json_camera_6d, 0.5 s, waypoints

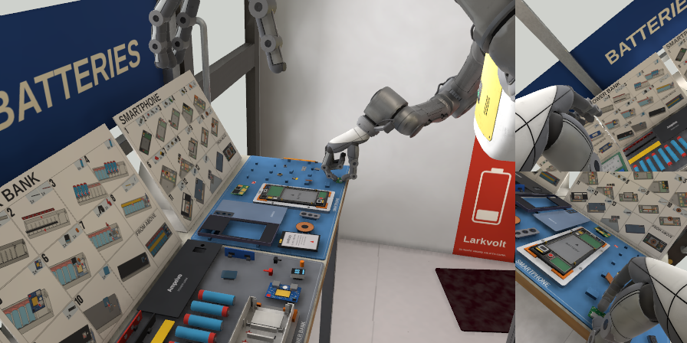R 221 22 1320, -3 96 27, -100 -5 7, 1, tips 18 38 122, 19 64 124, 7 48 74, -11 45 66. L -36 -127 540, 1 90 43, 96 11 -25, 104, tips 9 10 133, 25 -112 135, 6 -113 135, -11 -113 131. Base. Camera 1464, -1 -90 -43
{"right": {"position": [0.221, 0.022, 1.320], "rotation": [-0.081, 0.269, -0.960, -0.996, -0.051, 0.070], "gripper": 0.001, "thumb": [0.018, 0.038, 0.122], "index": [0.019, 0.064, 0.124], "middle": [0.007, 0.048, 0.074], "ring": [-0.011, 0.045, 0.066]}, "left": {"position": [-0.036, -0.127, 0.540], "rotation": [0.274, -0.418, 0.866, 0.962, 0.109, -0.251], "gripper": 0.104, "thumb": [0.009, 0.010, 0.133], "index": [0.025, -0.112, 0.135], "middle": [0.006, -0.113, 0.135], "ring": [-0.011, -0.113, 0.131]}, "base": [0.000, 0.000, 0.000]}

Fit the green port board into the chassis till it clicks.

{"right": {"position": [0.220, 0.013, 1.316], "rotation": [-0.083, 0.270, -0.959, -0.996, -0.052, 0.071], "gripper": 0.000, "thumb": [0.017, 0.041, 0.121], "index": [0.019, 0.062, 0.123], "middle": [0.007, 0.048, 0.074], "ring": [-0.011, 0.045, 0.065]}, "left": {"position": [-0.036, -0.127, 0.540], "rotation": [0.274, -0.418, 0.866, 0.962, 0.108, -0.251], "gripper": 0.104, "thumb": [0.009, 0.010, 0.133], "index": [0.025, -0.112, 0.135], "middle": [0.006, -0.113, 0.135], "ring": [-0.011, -0.113, 0.131]}, "base": [0.000, 0.000, 0.000]}
